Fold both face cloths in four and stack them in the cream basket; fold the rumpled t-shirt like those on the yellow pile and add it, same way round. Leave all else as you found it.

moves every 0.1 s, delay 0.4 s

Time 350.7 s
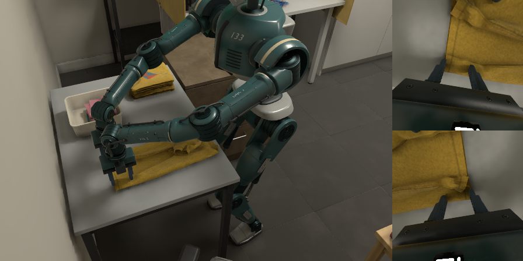C543 R422742474500600500408500461053e457672539 L436742443500600500592500539053e508668436

R500504500 L500504500
R500505500 L500505501
R500504500 L500504500
R500504500 L500504500
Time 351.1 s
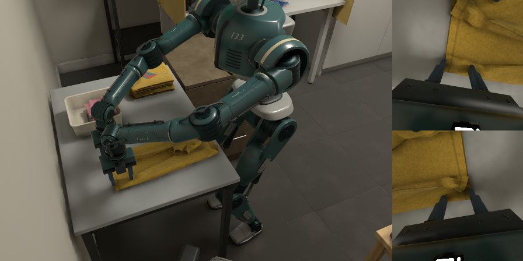C543 R422742474500600500408500461053e458672538 L436743443500600500592500539053e508668437

R500504500500500500493 L500504500500500500493
R500505500 L500504500
R500505500 L500505500
hold
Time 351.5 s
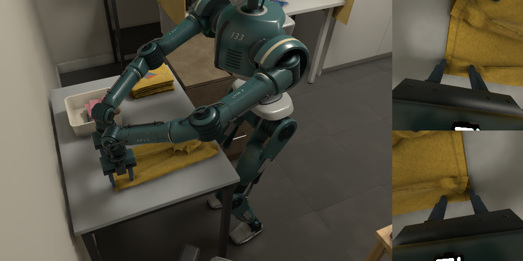C543 R422744474500600500408500461053e458673538 L436744443500600500592500539053e508669437

R500505500500500500493 L499504500500500500493
hold
L500505500
hold
